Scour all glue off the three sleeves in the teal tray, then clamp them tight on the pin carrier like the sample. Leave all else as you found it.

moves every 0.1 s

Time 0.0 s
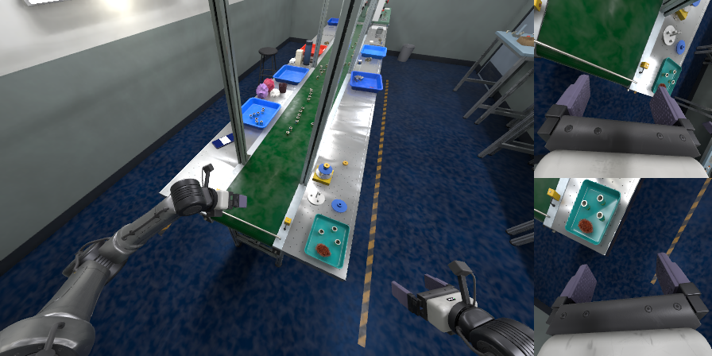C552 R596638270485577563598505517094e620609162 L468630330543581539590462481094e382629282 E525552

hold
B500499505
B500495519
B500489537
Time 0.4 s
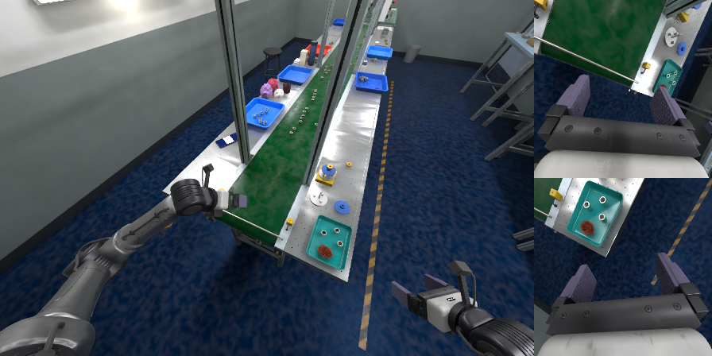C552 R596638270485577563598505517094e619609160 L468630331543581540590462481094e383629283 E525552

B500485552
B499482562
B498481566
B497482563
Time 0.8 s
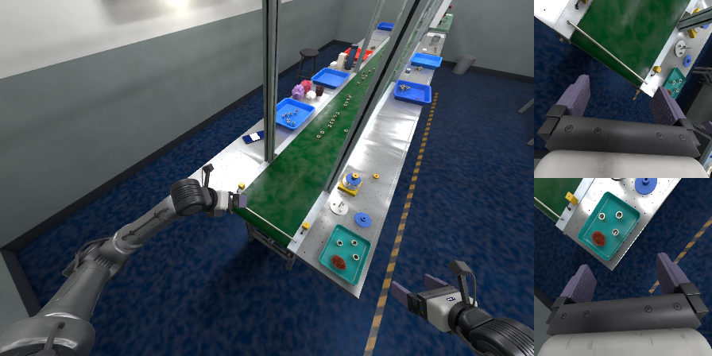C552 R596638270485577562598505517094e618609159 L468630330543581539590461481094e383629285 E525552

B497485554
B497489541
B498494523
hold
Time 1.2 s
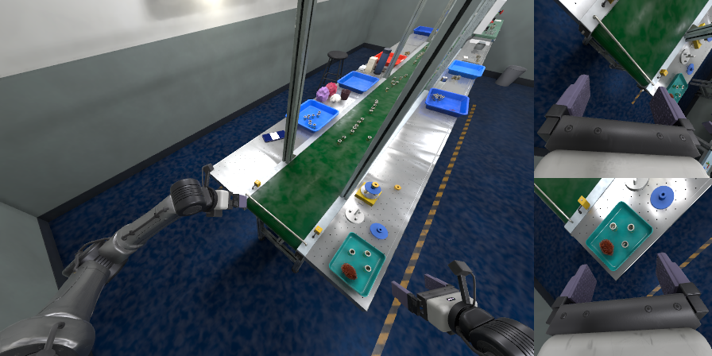C552 R596638270485577562598505517094e619609161 L468630330543581539590461481094e382629282 E525552

hold
hold
hold
hold
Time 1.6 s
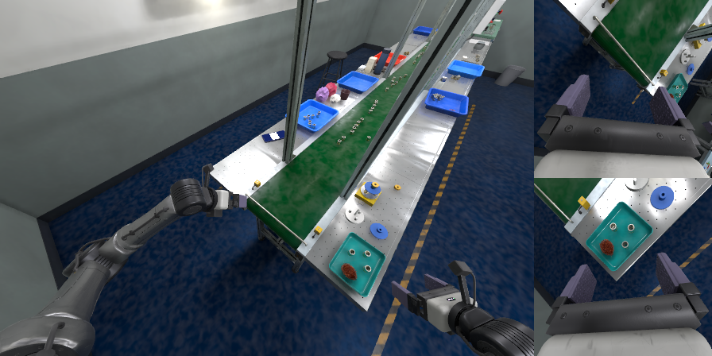C552 R596638270485577563598505517094e620609162 L468630330543581539590462481094e382629282 E525552

hold
L500499500
R500499500e501503501 Le501503503
Re502505501 Le501506505
Re503507501 Le502508506
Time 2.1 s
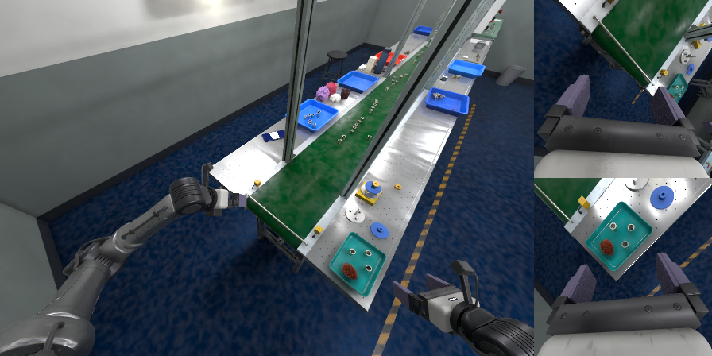C552 R596636270485577562598505517094e620609162 L468628330543581540590462481094e382628283 E525552

Re503507502 Le502508507
Re503509502 Le503510509
Re504510503 Le504511510
Re504511503 Le504512511
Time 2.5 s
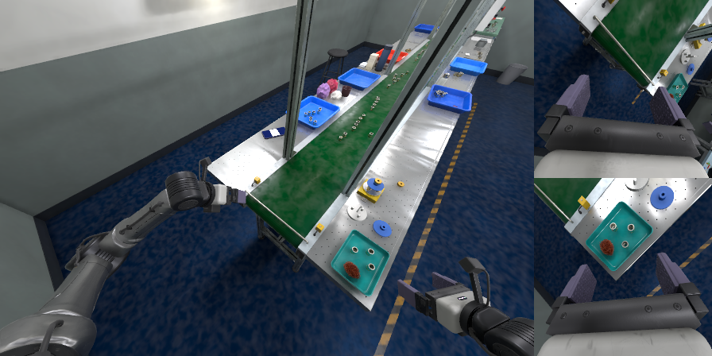C552 R596630270485577562598505517094e621606162 L468622330543581540590462481094e383626286 E525552

Re504512503 Le505512511
Re504513504 Le505513512
Re504514504 L500499500e506513513
Re504515505 Le506513513
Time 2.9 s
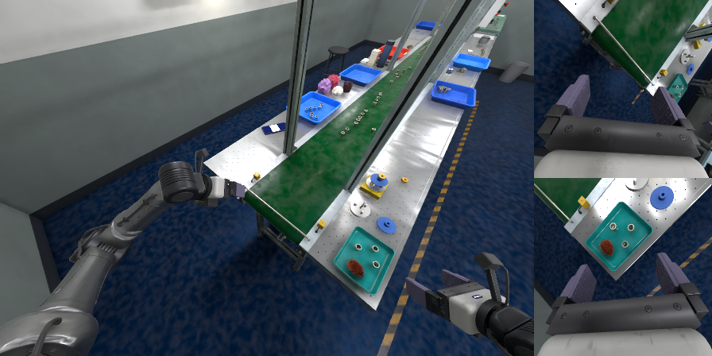C552 R596621270485577563598505517094e623603164 L468613330543581540590462481094e385623291 E525552

Re504515505 Le507513513
Re504515506 Le507513513
Re503516506 Le507512513
Re503516506 Le507511513
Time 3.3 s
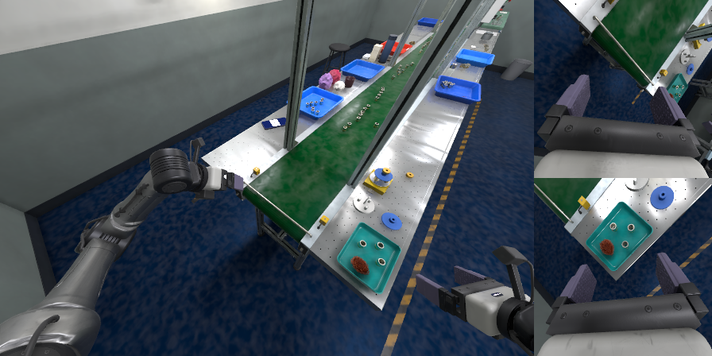C552 R596612270485577563598505517094e625600166 L468603330543581540590462481094e388619296 E525552

Re503516507 Le507511512
Re503516507 Le508511512
Re503514507 Le507510511
Re502512506 L500501500e506508509
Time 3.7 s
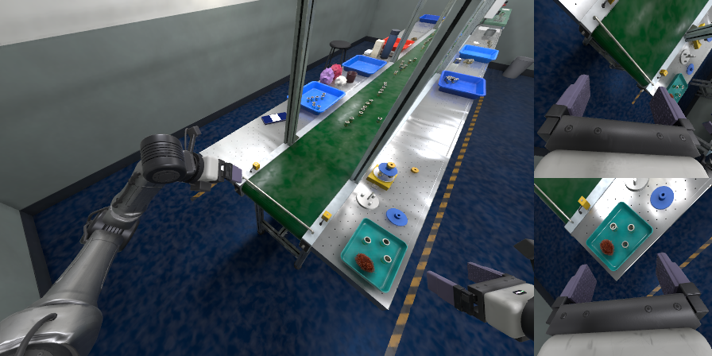C552 R596603270485577563598505517094e626598169 L468595330543581539590461481094e391615301 E525552

Re502511505 Le505507507
R500501500e501509504 Le504505506
Re501507503 Le503504505
hold
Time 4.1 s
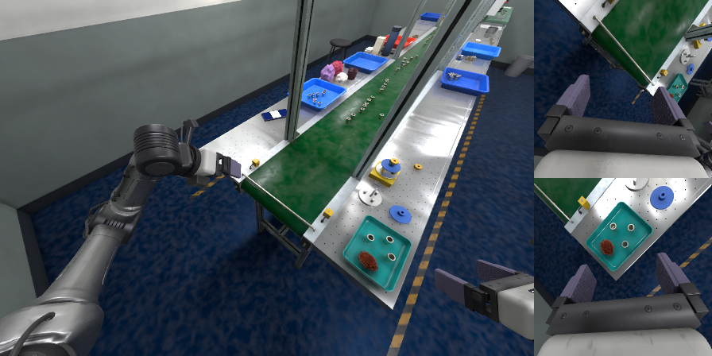C552 R596598270485577563598505517094e627597171 L468590330543581539590462481094e393612304 E525552

R500501500e500504502 Le502502502
Re500502501
hold
hold
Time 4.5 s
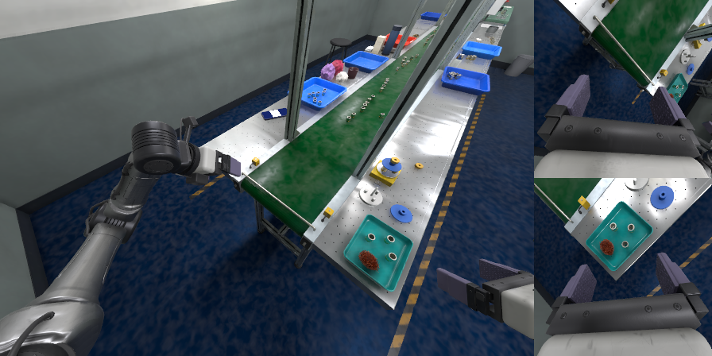C552 R596597270485577563598505517094e627596171 L468589330543581539590462481094e393611305 E525552

hold
E496500
E479499
E451499
E416498
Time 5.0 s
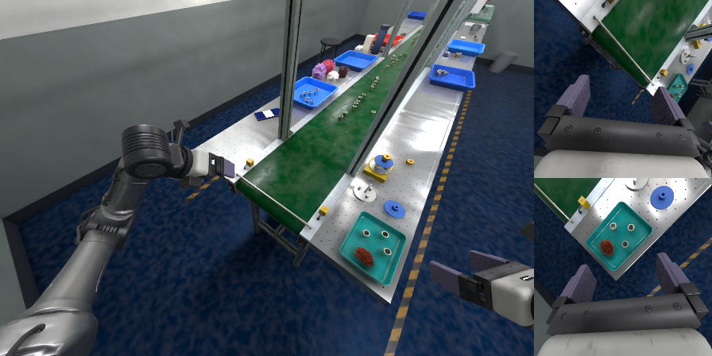C552 R593598277481577561597505524094e631596180 L461589328540581542591462487094e389612297 E520552

E385497
E364496
E354495
E358495
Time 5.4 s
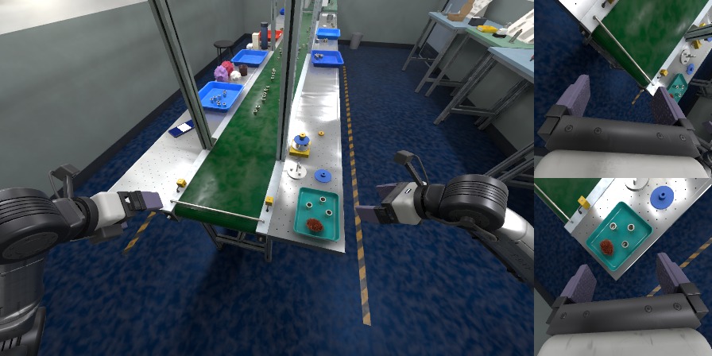C551 R559598319453577544572505569094e640597254 L419589297514581557586462535094e371612234 E491551

E375496
E404497
E440499
hold
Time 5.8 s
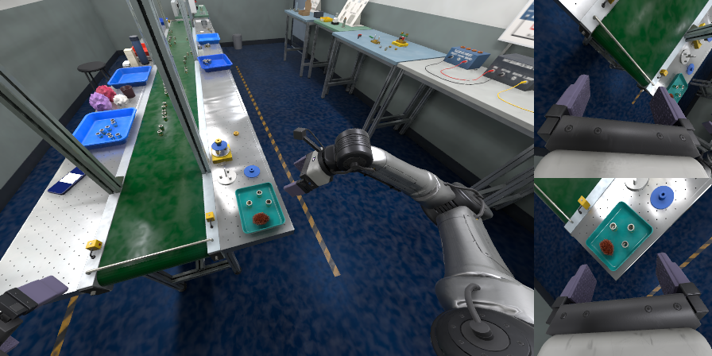C550 R514598337438577518534505594094e616597314 L399589255487581557561462569094e384612178 E464550

hold
hold
hold
hold
hold
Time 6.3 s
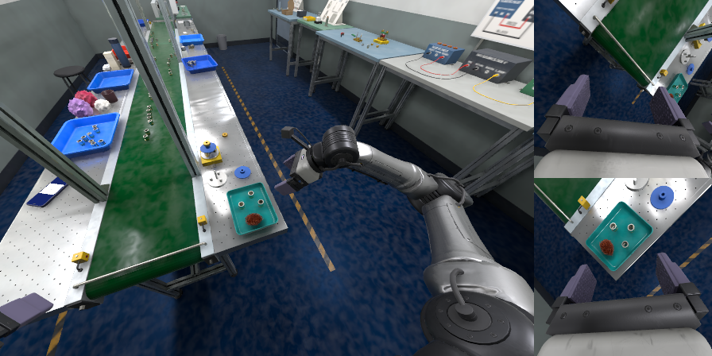C550 R510598338438577516530505595094e612597319 L398589251485581556558462571094e386612173 E462550

R491503505500501500460
R480507511501503501460
R468511516502504501460 L499500501
R461514521502506501500
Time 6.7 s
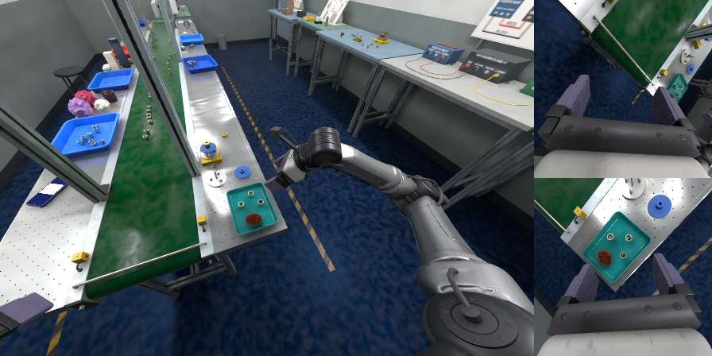C550 R501602343438576519534504594081e604602322 L398589252485581556558462572094e386612173 E462550

R456516524502507501460
R454517525502507501464
R453517526502506502500
R452517526502506502500
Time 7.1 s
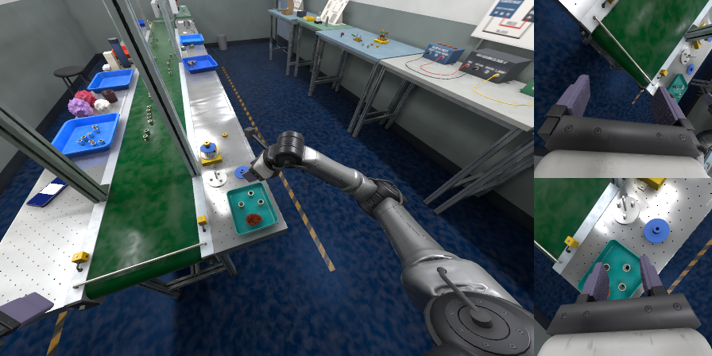C550 R481609353438574527542503590045e584611326 L398589252485581556558462572094e386612174 E462550

R452517526503506501500
R452517526503506501500
R452517526502505502500
R454517525502505502500
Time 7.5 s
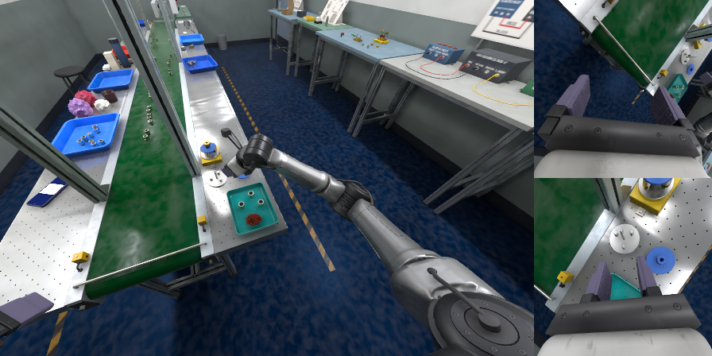C550 R461616364439572533549501587041e563614327 L398589252485581556558462572094e386612174 E462550

R459516523502505501500
R464513520502504501500
R474509515
R484507510501502501500
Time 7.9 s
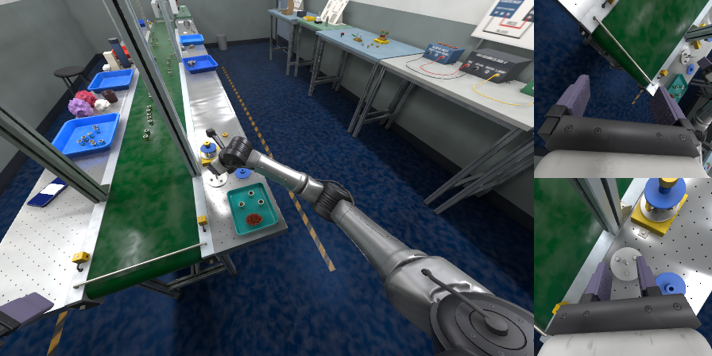C550 R448621372440571537553500585041e548614326 L398589252485581556558462572094e387612173 E462550

R493503505
hold
hold
hold
hold
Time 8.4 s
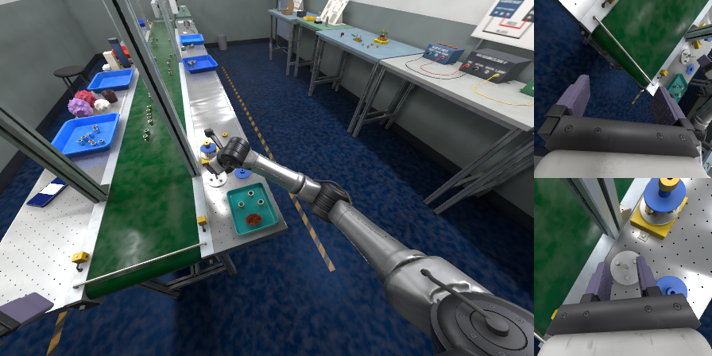C550 R446621372440571538554500584041e546614326 L398589252485581556558462571094e386612173 E462550

R498510502500500500488
R495519503
R493524504
R492521504
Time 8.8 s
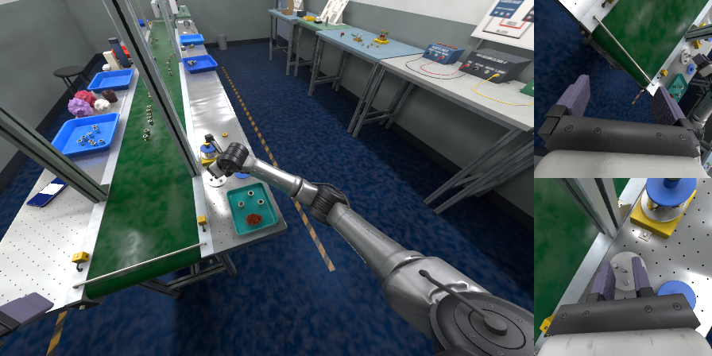C550 R444629374440571538554500584029e545616325 L398589252485581556558462571094e386612174 E462550

R494517504
R496511503
R498506502
hold
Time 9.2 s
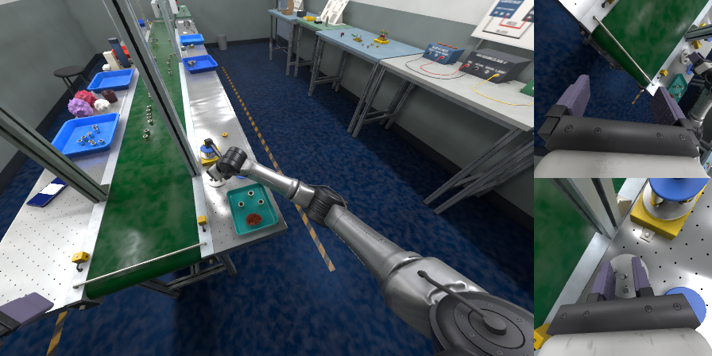C550 R443633375440571538554500584029e543617323 L398589252485581556558462571094e386612173 E462550

hold
R500500500500500500472
hold
hold
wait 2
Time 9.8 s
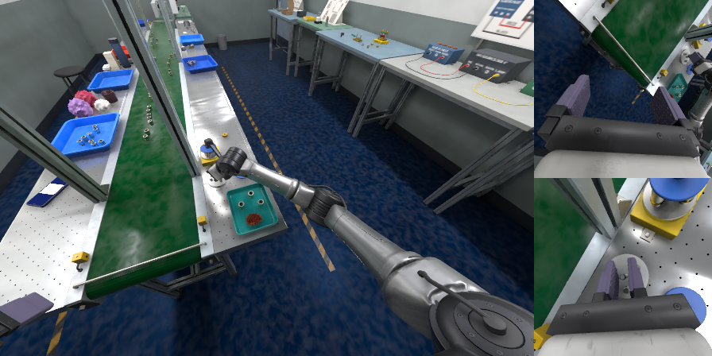C550 R443633375440571538554500584014e543617323 L398589252485581556558462571094e386612173 E462550

hold
hold
hold
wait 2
R502495498
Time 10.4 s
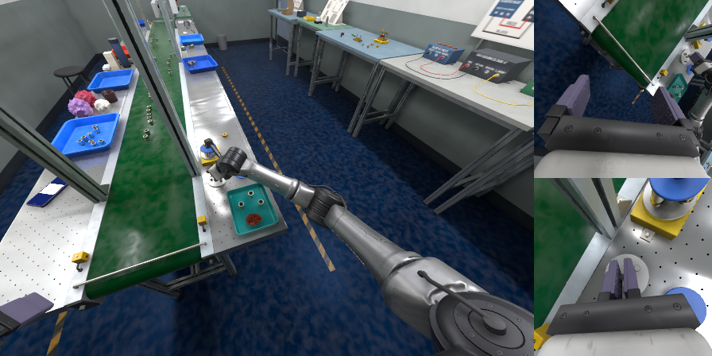C550 R443633375440571538554500584008e543617323 L398589252485581556558462571094e386612173 E462550

R506492496500501500500
R512491491500503501500
R518495488500505501500
R519498486500506500500
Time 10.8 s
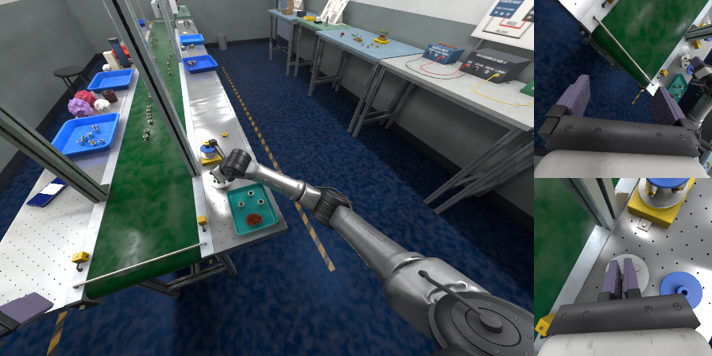C550 R448631370442571541558500581008e548619323 L398589252485581556558461571094e386612174 E462550

R517501487500505500500
R509503492
R503505498
R499502501500500500500
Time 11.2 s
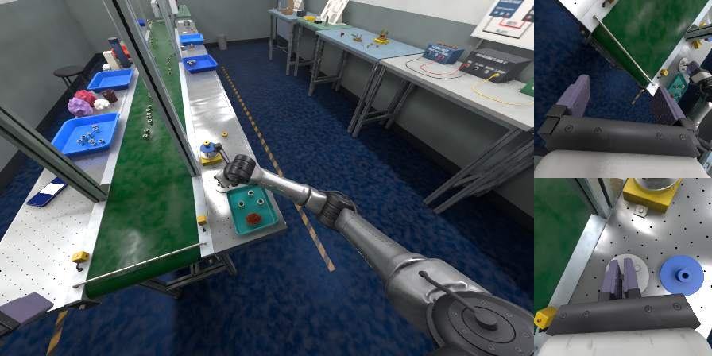C550 R452633368444571543561500579008e552621322 L398589252485581556558462571094e386612174 E462550

hold
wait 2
R500500500500500500522 L500500500500500500464
hold
hold
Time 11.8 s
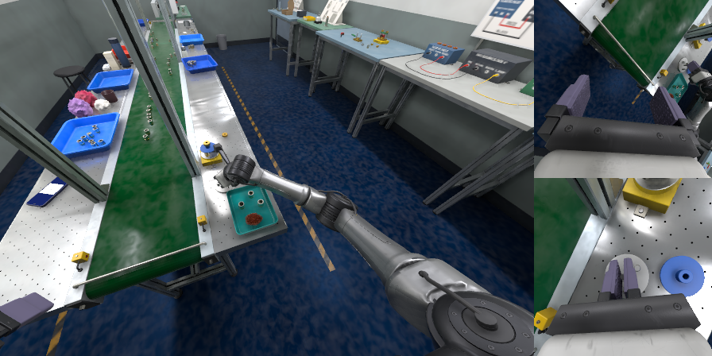C550 R452633368444571543561500579011e552621322 L398590252485581556558462571094e386612173 E462550

hold
hold
hold
hold
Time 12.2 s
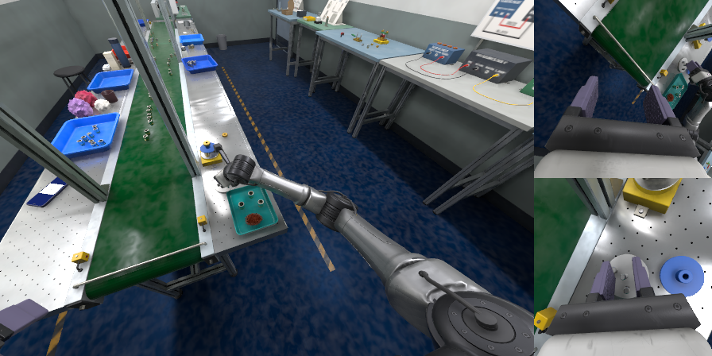C550 R452633368444571543561500579030e552621322 L398590252485581556558462571066e386612173 E462550

hold
hold
hold
R502495499500500500520
R504485497
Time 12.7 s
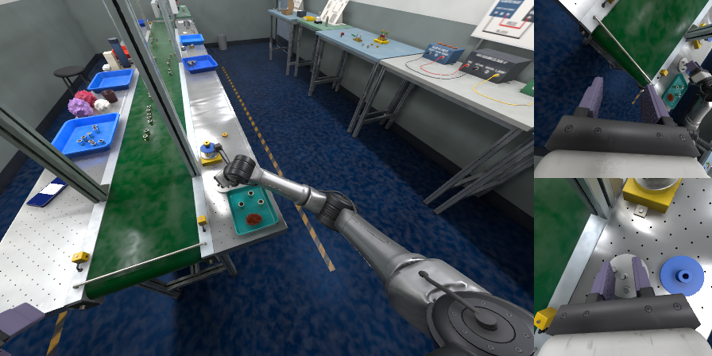C550 R452632367444571543561500579030e553621322 L398589252485581556558462571058e386612173 E462550

R511476497500501499500
R520472499499501497500
R531476505499503494500
R541484512499504491500
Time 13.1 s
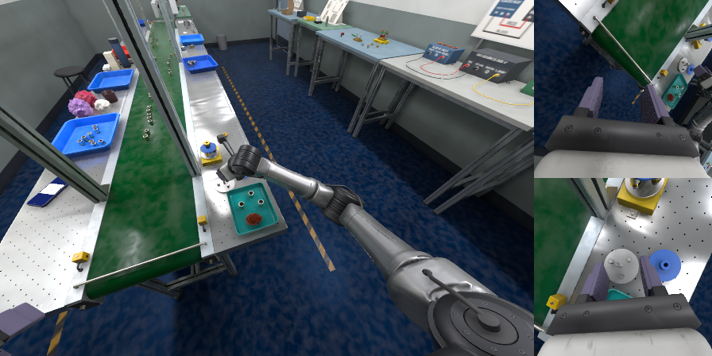C550 R460622367448573544563498578050e557617325 L398589252485581556558462571058e386612173 E462550

R547492516498505489500
R549494518498505489500
R547495517498506489500e524489505
R545494516498505489500
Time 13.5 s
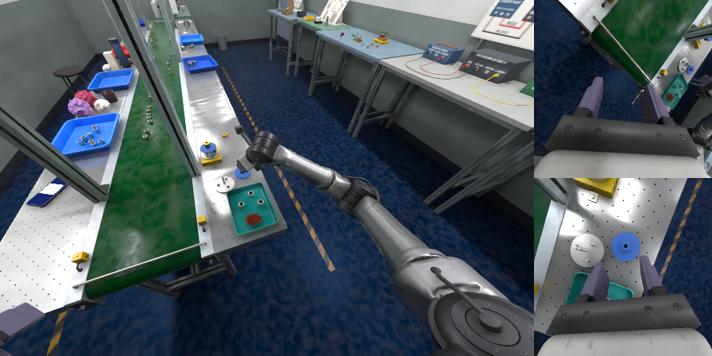C550 R480619374463581545567490573050e569612328 L398589252485581556558461571058e386612173 E462550

R540495514498505490500
R533496512498504492500
R524498509499503494500
R516498506499502496500
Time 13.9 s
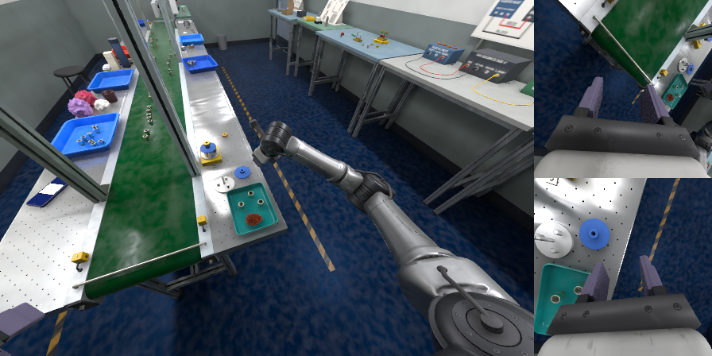C550 R494617379476586545570483570050e576607330 L398589252485581556558461571058e386612173 E462550

R508499503
R503500501500500499500
hold
hold
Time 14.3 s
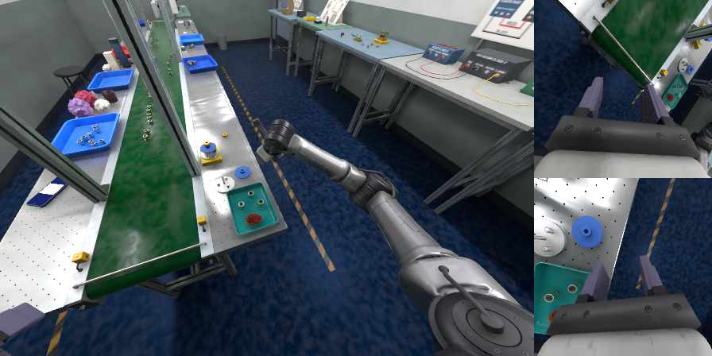C550 R496617380478587545570482569050e577606330 L398589252485581556558462571058e386612173 E462550

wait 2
L499500503501499500500
L499500507503499500500
L499499511505498500500
L498499516507497500500e501502504
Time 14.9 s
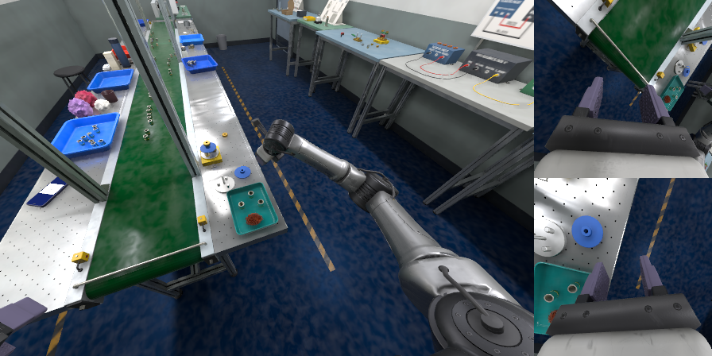C550 R496617380478587545570482569050e577606330 L397589254484579559557459571058e387613175 E462550

L497498521509496500500e501501505
L497497524510495500500e502503508
L497496528512494501500e503505511
L497495532515494502500e504506511
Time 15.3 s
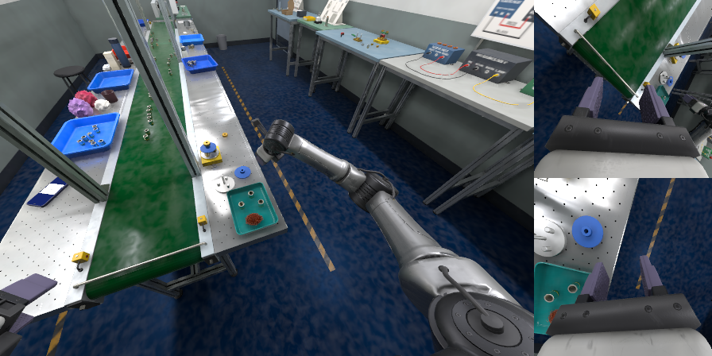C550 R496617380478587545570482569050e577607330 L396588264479570568552449568058e388614178 E462550

L498494535517495502500e505507512
L499492537518495502500e506508515
L500490539520495503500e506508516
L503488540521496505500e507508516
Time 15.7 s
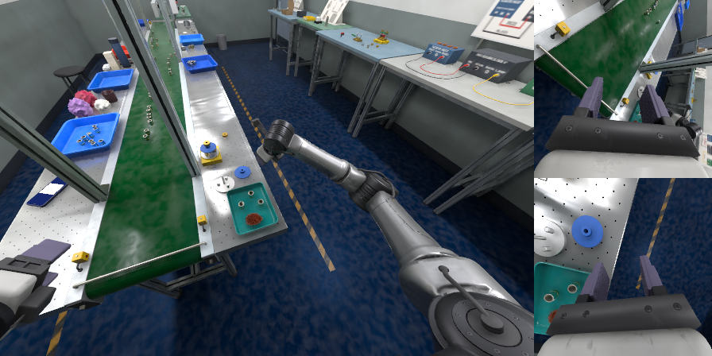C550 R496617380478587545570482569050e577606330 L395585280471550582549434557058e390617184 E462550

L507485540523498506500e508508517
L512482541524501507500e509508519
R500500500 L518479541525503509500e509507521
L525475541526506511500e509504524
